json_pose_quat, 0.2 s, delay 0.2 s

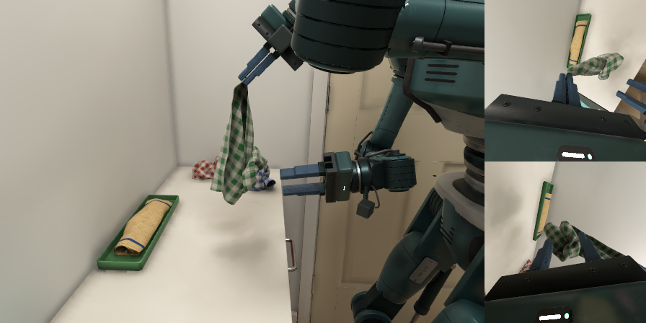R 378 51 958, 99 -1 -14, 12 57 81, 50. L 463 26 1162, 70 -8 -71, -71 1 -70, 2. Base. Camera 397 663 1208, 11 -94 -32, -99 -12 0
{"right": {"position": [0.378, 0.051, 0.958], "rotation": [0.581, 0.352, 0.670, 0.301], "gripper": 0.050}, "left": {"position": [0.463, 0.026, 1.162], "rotation": [0.244, -0.640, 0.666, -0.295], "gripper": 0.002}, "base": [0.000, 0.000, 0.000]}

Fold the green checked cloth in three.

{"right": {"position": [0.378, 0.050, 0.959]}, "left": {"position": [0.463, 0.026, 1.163], "gripper": 0.000}}
